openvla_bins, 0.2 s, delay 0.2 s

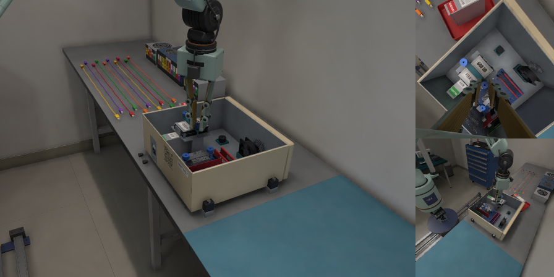R -32 -54 1147, -5 85 52, 93 23 -28, 21. Base. Camera 1512, 5 -85 -52

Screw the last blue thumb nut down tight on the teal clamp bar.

127 129 128 128 130 127 17 128 128 128
